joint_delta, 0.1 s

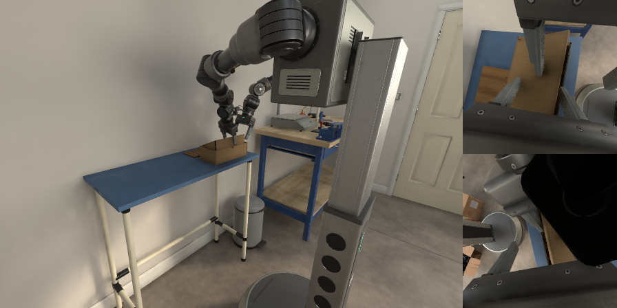R joints 86 36 -119 92 -37 8 58, 537 -191 138, 3 43 -90, 100 -4 2, 90. L joints 78 -13 -118 55 -34 0 67, 585 -156 113, 21 -43 -88, -97 4 -25, 76. Torso joints 922. Base. Camera -235 777 431, 62 -72 -31, -75 -66 3

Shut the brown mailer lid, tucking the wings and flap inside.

R495497498492499506498499 L502498500501499496500519
